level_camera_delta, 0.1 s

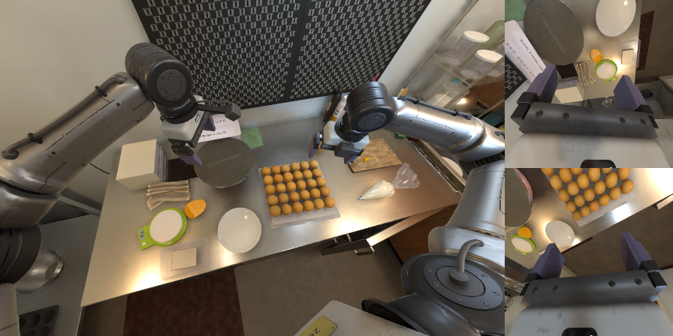R 225 400 289, -4 100 6, 99 5 -16, 94. L -128 323 267, 9 99 6, -21 8 -97, 94. Base. Head -32 59. Camera 1643, 0 86 51, 100 0 0

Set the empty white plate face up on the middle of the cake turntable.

R500500499 L500500499500500500500 B482448543
